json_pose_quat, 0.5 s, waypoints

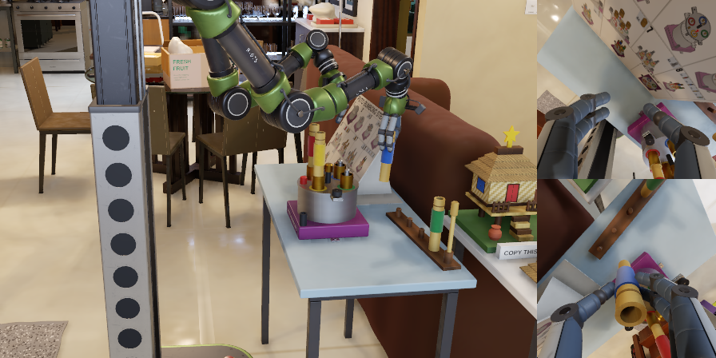R 603 69 1001, -11 -10 -99, -56 -81 14, 24, tips 0 -21 144, 12 20 146, -12 20 146. L 490 359 1010, 0 1 -100, 70 -72 -1, 45, tips 0 32 146, 12 -30 147, -12 -31 147. Base. Camera 103 -1559 1501, 9 94 -34, 100 -9 1
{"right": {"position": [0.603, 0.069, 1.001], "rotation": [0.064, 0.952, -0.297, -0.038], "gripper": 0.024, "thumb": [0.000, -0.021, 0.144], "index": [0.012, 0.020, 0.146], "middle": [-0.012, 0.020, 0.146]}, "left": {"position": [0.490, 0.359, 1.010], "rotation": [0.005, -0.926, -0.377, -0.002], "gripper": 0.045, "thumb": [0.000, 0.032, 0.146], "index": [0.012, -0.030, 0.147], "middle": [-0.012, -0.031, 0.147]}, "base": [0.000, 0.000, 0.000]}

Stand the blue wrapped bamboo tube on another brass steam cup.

{"right": {"position": [0.505, 0.129, 1.064], "rotation": [0.099, 0.978, -0.155, -0.094], "gripper": 0.009, "thumb": [0.000, -0.007, 0.139], "index": [0.012, 0.007, 0.142], "middle": [-0.012, 0.007, 0.142]}, "left": {"middle": [-0.012, -0.032, 0.147]}}
